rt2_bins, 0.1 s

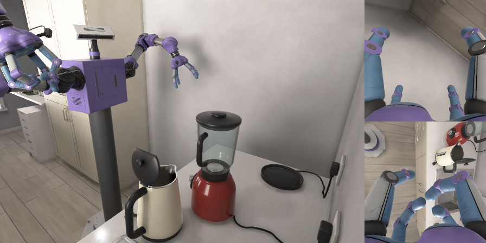R 450 -592 1370, 35 25 -90, 60 -80 1, 61, tips 0 -47 185, 13 0 142, 0 34 133, -13 0 142. L 467 414 1262, 41 15 -90, -35 -89 -30, 195, tips 0 110 179, 110 0 179, 0 -110 179, -110 0 179. Camera 1114 -989 1495, -41 85 -34, 90 44 1

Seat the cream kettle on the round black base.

0 130 128 125 134 132 119 154 128 124 128 128 128 129 128 128 128 128 128 129 128 128 128 128 128 128 0 128 128 128 128 128 128 128 128 128 128 128 128
